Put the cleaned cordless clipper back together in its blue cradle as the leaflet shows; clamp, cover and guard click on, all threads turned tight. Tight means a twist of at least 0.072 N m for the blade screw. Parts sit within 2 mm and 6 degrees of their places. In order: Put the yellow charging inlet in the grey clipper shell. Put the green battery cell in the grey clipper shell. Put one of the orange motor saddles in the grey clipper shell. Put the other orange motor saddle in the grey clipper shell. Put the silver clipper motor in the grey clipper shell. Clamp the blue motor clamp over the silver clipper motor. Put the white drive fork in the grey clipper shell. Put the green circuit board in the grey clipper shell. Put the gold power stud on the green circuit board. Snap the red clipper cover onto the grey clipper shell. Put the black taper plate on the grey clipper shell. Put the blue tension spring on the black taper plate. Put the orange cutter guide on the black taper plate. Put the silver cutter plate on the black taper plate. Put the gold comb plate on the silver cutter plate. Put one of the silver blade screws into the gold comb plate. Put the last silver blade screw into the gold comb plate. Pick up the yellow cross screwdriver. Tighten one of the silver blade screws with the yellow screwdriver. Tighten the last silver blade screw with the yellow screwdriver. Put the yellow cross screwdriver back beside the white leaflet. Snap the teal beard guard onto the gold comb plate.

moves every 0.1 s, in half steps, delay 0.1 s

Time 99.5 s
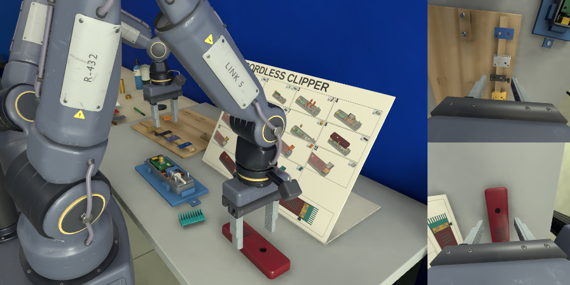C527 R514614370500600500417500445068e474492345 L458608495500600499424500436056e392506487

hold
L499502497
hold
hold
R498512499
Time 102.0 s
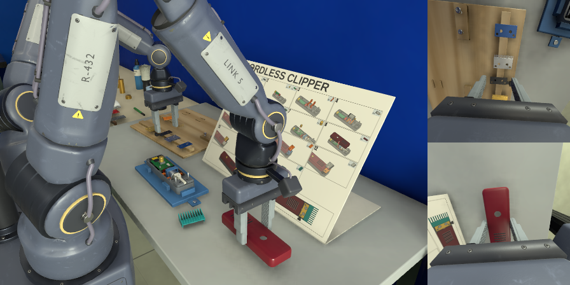C527 R514610370500600500417500445049e473492345 L458612495500600500423500436056e394508488

R492438509500492500500
R488462514500482500500
R483482518500472500500
R482490520500466500500
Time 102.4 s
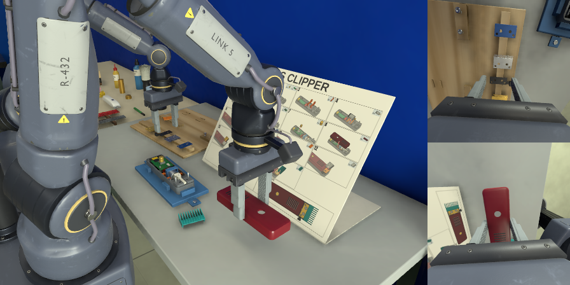C527 R512599373500600500422500438049e465490336 L458612495500600500423500436056e394508488

R480494523500462500500
R479496525500462500500
R478498527502460501500
R476500526502460501500
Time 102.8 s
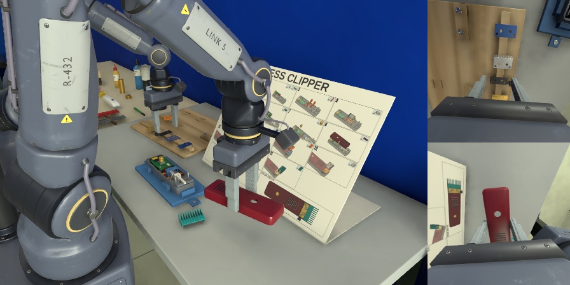C527 R508598378500600500442500419049e464490336 L458612495500600500423500436056e394508488

R476500526500462500500
R478500527500462500500
R478500527500462500500
R476500526500462500500
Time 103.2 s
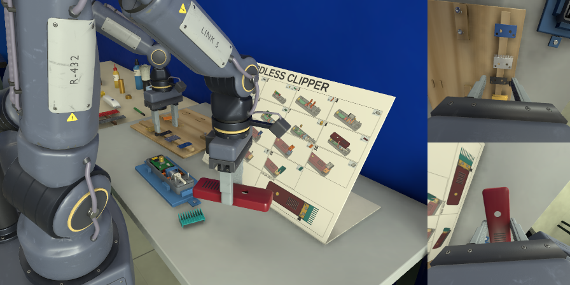C527 R504599384500600500467500405049e465490337 L458612495500600500423500436056e394508488

R476500526500462500500
R478500527500462500500
R478498527502462501500
R478498527502460501500
